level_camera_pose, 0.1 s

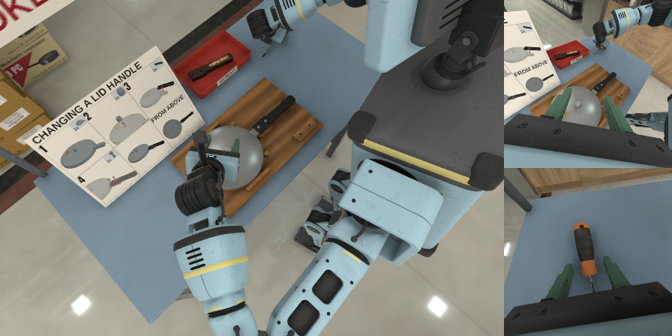R 99 949 902, 38 76 53, 82 -1 -57, 55. L -76 701 331, 13 57 81, 99 0 -16, 60. Base. Camera 952, 0 94 35, 100 0 0
R525737476538576553582499443055 L481675333513557581599500484060 B500500500

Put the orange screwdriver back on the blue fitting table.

R525733476
